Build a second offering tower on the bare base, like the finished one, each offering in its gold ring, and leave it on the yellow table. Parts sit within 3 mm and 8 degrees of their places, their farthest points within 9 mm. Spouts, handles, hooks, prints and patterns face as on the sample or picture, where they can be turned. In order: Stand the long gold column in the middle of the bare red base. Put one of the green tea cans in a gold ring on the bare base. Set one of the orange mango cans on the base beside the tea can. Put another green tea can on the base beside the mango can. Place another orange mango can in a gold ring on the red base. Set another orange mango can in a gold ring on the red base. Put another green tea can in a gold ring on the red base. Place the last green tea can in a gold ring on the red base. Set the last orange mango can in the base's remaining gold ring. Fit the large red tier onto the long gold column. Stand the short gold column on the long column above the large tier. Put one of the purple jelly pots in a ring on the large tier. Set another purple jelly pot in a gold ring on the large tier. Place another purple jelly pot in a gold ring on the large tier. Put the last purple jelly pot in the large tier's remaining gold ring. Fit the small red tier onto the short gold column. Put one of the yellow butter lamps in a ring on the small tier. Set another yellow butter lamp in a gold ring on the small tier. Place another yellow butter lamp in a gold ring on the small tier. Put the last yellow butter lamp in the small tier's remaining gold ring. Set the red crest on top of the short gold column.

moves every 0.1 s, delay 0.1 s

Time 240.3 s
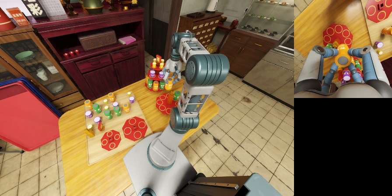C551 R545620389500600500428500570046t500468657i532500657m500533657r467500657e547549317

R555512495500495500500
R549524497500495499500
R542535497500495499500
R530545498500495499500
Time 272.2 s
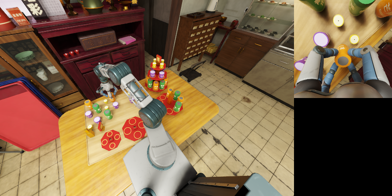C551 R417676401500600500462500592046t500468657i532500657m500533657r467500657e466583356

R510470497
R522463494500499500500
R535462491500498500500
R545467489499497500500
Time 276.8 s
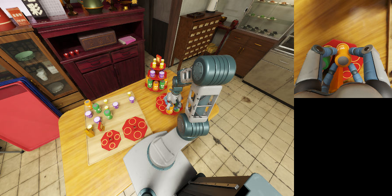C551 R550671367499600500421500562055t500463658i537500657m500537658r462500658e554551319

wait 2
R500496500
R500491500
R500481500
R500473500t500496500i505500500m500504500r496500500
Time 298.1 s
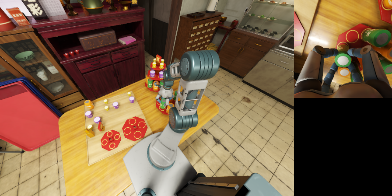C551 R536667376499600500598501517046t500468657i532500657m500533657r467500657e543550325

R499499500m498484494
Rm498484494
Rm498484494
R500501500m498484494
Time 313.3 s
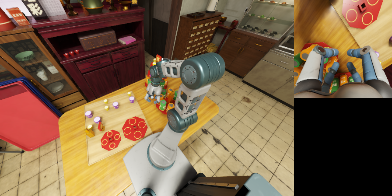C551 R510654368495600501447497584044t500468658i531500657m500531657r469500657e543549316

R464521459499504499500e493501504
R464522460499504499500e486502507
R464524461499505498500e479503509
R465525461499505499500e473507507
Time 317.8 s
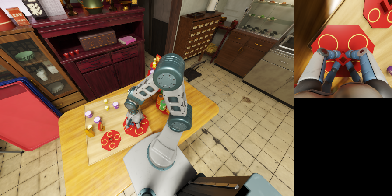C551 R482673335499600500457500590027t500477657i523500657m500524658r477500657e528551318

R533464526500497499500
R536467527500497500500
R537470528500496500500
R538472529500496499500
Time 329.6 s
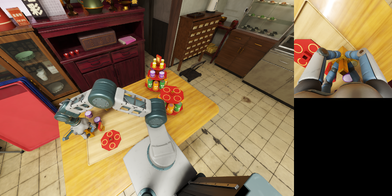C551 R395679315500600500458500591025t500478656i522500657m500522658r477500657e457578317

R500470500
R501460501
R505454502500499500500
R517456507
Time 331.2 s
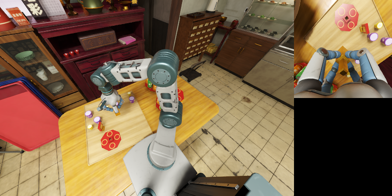C551 R451640342499600500450499586025t500478656i522500657m500522658r477500657e515552322

R552490524501498499500
R551490524500497499500
R551490524500497499500
R552490524500498499500t500522488m500464476
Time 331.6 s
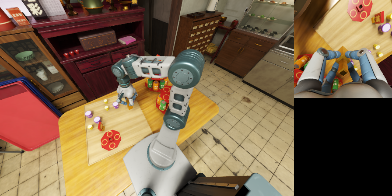C551 R473636352498600501446499584025t500478656i522500657m500522658r477500657e533549318

R551491524500498500500
R551491523500498500500
R552491523501498499500
R552491524501498499500
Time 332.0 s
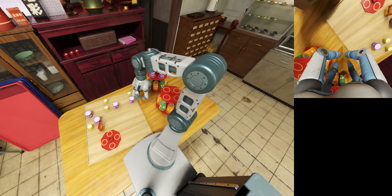C551 R495632362498600501444498583025t500478657i522500657m500522658r477500657e544549312

R551492524500497499500
R551493525
R552494524501498500500e510500500
R552494524501498500500e510501503
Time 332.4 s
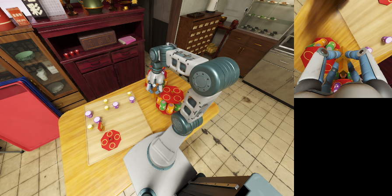C551 R517629372498600500441499581025t500478657i522500657m500522658r477500657e549549309

R552495524501498499500e508502506
R551497525
R550499524500499499500
R546503521
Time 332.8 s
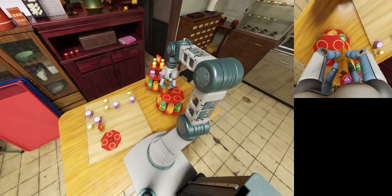C551 R539627382498600501439498579025t500478657i522500657m500522658r477500657e553550311

R538507518
R524510511
R512510506
R504506502
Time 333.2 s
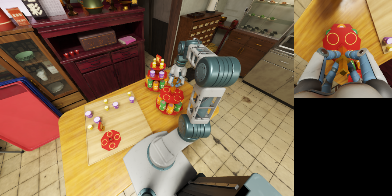C551 R552630389498600501438498579025t500478657i522500657m500522658r477500657e556551317

hold
hold
R499500500
hold
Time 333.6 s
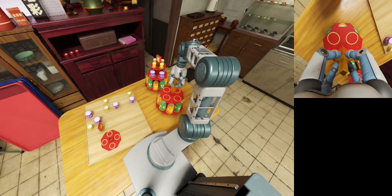C551 R553631389499600501438498579025t500478657i522500657m500522658r477500657e556551318

hold
R500503500
R499507500
R499508500
R500506500
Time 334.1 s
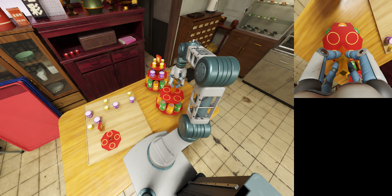C551 R553633389499600501438498579025t500478657i522500657m500522658r477500657e556552318

R500504500
R500503500
R500502500t500521489m500464475
hold
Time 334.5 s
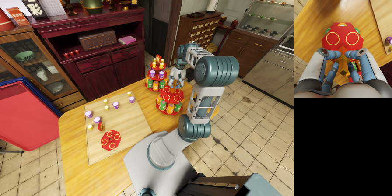C551 R553635389499600501438498579025t500478657i522500657m500522658r477500657e556552319

hold
R500505500
R500508500
R500510500
R500510500
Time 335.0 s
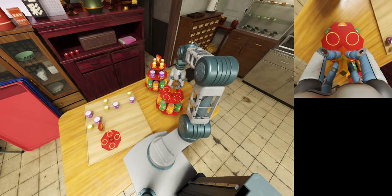C551 R553636389499600501438498579025t500478657i522500657m500522657r477500657e556552319

R500510500
R500510500
hold
hold
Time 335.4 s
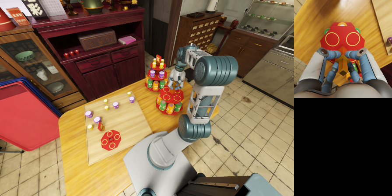C551 R553638390499600501438498579025t500478657i522500657m500522657r478500657e556552320

R500503500
R500500500
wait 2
Rt500516492i473500484m500471483r527500484
Rt500506498i490500496m500490496r510500496
Rt500499500i501500500m500501500r499500500
Rt500497500i503500500m500503500r497500500
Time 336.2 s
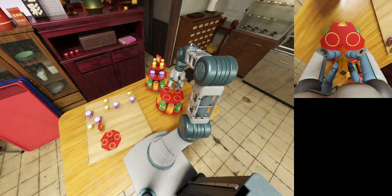C551 R553638389499600501438498579028t500477657i523500657m500523658r476500657e556552320

Rt500495500i505500500m500505500r495500500
Rt500492500i508500500m500508499r493500500
Rt500494500
Ri504500500m500504500
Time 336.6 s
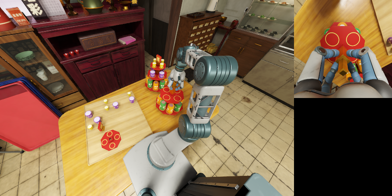C551 R553638389499600501438498579040t500470657i529500657m500529657r471500657e556552320

Rm500501500r499500500
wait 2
R500496500
R500491500
R500481500
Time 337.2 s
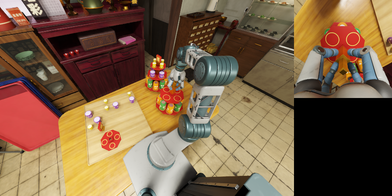C551 R553637389499600501438498579044t500468657i531500657m500532657r469500657e556552319

R500472500
R499462500
R497457500t500493500i507500500m500507500r493500500
R490463501t500489500i511500500m500511500r489500500
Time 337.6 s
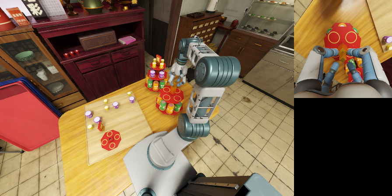C551 R553624389499600501438498579045t500468657i532500657m500532657r468500657e555551317

R481474502
R467489504
R456501505m500502500
R450512505
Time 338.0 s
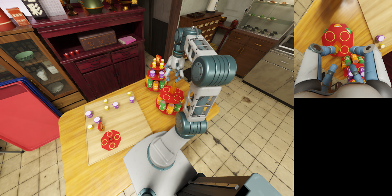C551 R542615390499600501438498579066t500458657i542500657m500542657r458500657e552550317

R449518505e487502514
R449522505
R450523505
R450524506
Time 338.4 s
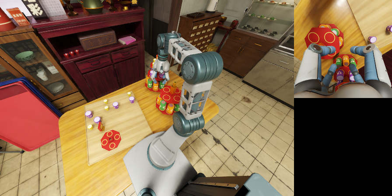C551 R521623392499600501439499579066t500457657i542500657m500542657r458500657e546551323

R450523506
R451524505
R452525505500500500500
R453527505
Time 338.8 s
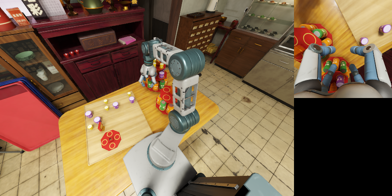C551 R500633394499600501438499579066t500457657i542500657m500542657r458500657e536553331

R455529505
R457532505
R459535504
R461538504
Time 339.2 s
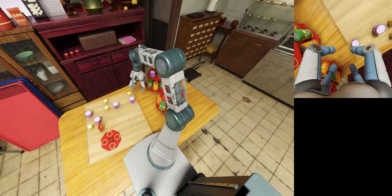C551 R482646396500600500439500579066t500457657i542500657m500542657r458500657e523557340

R465541504500500500500e472520519
R471545504
R477547503
R485544502
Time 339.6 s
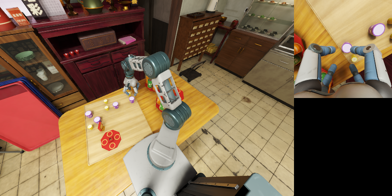C551 R468664398501600500439501579066t500457657i542500657m500542657r458500657e511565348

R491538501
R497527500
R499517500
R500508500
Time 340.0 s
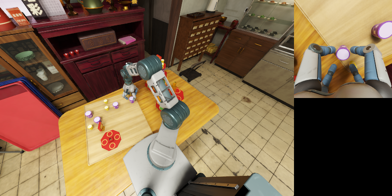C551 R464678398500600500439500579066t500457657i542500657m500542657r458500657e504572353

hold
hold
hold
R500505500
R500511500
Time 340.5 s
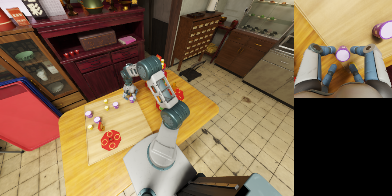C551 R464680398500600500439500579066t500457657i542500657m500542657r458500657e503573354

R500514500
R501513500t500499500
R501511500t500503500i495500499m500495499r505500499
R500508500t500502500i498500500m500498500r502500500
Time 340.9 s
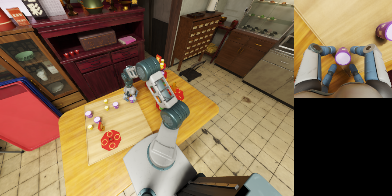C551 R464685398500600500439500579066t500457657i542500657m500542657r458500657e502575355

R500505500t500502500i495500499m500495499r505500499
Rt500499500i501500500m500501500r499500500
Rt500500501
Rt500504501i497500501m500497501r503500501
hold
